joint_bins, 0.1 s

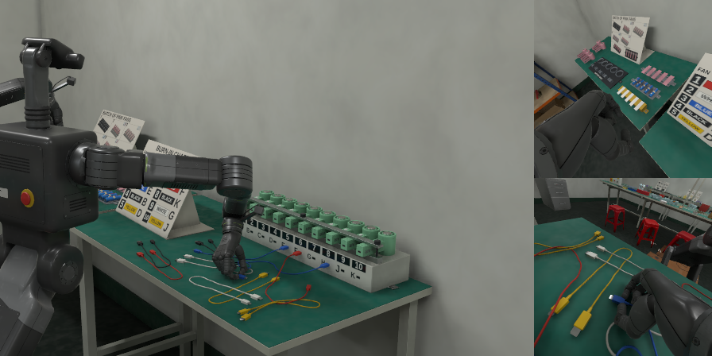R joints 85 48 -117 84 -84 99 46, 357 -399 -1, -1 -40 -92, -100 2 0, 2, tips 18 34 106, 18 57 108, 7 44 64, -9 41 58, -21 40 52. L joints 128 76 -106 105 -105 85 -97, 474 428 320, 15 -26 -95, -65 -75 11, 14, tips 17 -27 107, 17 -67 108, 7 -44 74, -10 -40 66, -21 -39 59. Torso joints 295. Base. Camera -1198 -1433 776, 83 50 -25, 52 -85 1

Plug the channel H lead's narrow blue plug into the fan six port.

131 130 129 131 129 131 129 0 128 126 129 128 130 129 128 128 128 128 128 128 128 129 128 128 128 128 128 128 128 128 37 128 128 128 128 128 128 128 128 128 128 128 128 128 128 128 128 128 128 128
